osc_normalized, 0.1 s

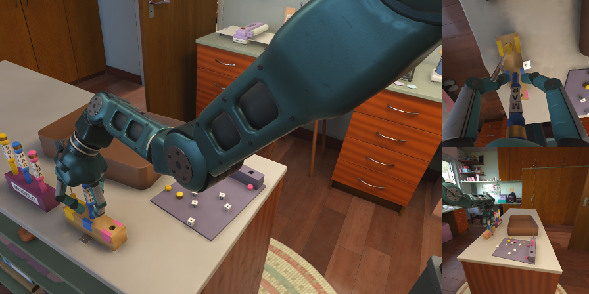R 550 -185 83, 0 0 -100, -83 -56 0, 25, tips 0 -21 152, 17 10 153, -18 10 152. Base. Camera 158 244 614, 20 -80 -56, -96 -28 6

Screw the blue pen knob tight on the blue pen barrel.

[0.000, 0.000, 0.000, 0.000, 0.000, 0.000, 0.77, 0.000, 0.018, 0.000, -0.019, -0.011, -0.005, 0.015, -0.008, 0.001, 0.000, 0.000, 0.000]
